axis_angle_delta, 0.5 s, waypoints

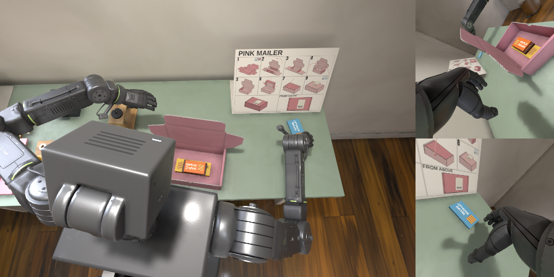R 486 -420 90, 11 7 -99, 61 -79 1, 75, tips 12 -5 105, 18 82 105, 3 83 105, -11 83 102, -23 80 90. L 458 189 231, 31 1 -95, -9 100 -2, 50, tips 12 -8 105, 17 -71 105, 3 -71 106, -10 -71 102, -23 -72 92. Base. Camera 39 -129 1042, 38 7 -92, 18 -98 0

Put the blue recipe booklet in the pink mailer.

right position: 10.5 -2.3 -2.0; rotation: -0.29 0.19 -0.94 15.2; thumb: 0.0 0.0 0.0; middle: 0.0 0.0 0.0; ring: 0.0 0.0 0.0; little: -0.1 0.3 -0.2
left position: 0.1 0.1 -0.1; rotation: -0.66 0.72 -0.20 0.1; gripper: 5.0; thumb: 0.0 0.0 0.0; middle: 0.0 0.0 0.0; ring: 0.0 0.0 0.0; little: 0.0 0.0 0.0
